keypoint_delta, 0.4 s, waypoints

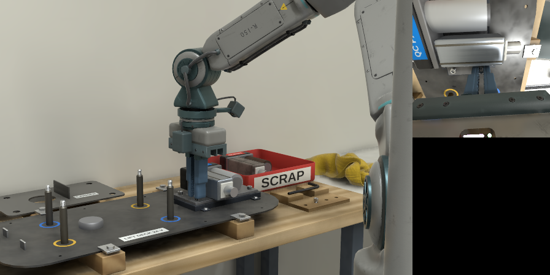R -18 325 1188, -1 100 0, 64 0 -77, 8. Camera 1192, 0 19 98, 100 0 0

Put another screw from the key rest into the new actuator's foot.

R499499499513500497492500502
